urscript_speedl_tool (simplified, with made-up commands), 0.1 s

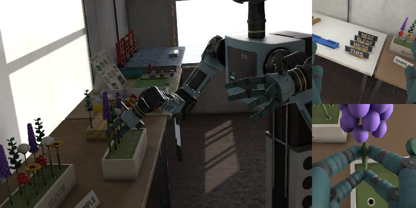R -212 570 1511, -77 62 13, 17 1 99, 3, tips 19 -8 131, 19 10 130, -19 4 131, -19 -6 130. L 190 316 999, -95 23 -20, -24 -13 96, 112, tips 19 66 131, 19 -66 131, -19 -66 131, -19 66 131. Base. Camera 752, -2 29 96, 100 8 0

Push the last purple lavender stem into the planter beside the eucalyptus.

right: speedl(in_tool([0.000, 0.000, 0.000, 0.00, 0.00, 0.00]), a=5)
right: rq_move(255)
right: set_thumb([0.000, 0.000, 0.000])
right: set_index([0.000, 0.000, 0.000])
right: set_middle([0.000, 0.000, 0.000])
right: set_ring([0.000, 0.000, 0.000])
left: speedl(in_tool([0.000, 0.000, 0.000, 0.00, 0.00, 0.00]), a=5)
left: rq_move(0)
left: set_thumb([0.000, 0.000, 0.000])
left: set_index([0.000, 0.000, 0.000])
left: set_middle([0.000, 0.000, 0.000])
left: set_ring([0.000, 0.000, 0.000])
set_base([0.000, 0.000, 0.00])
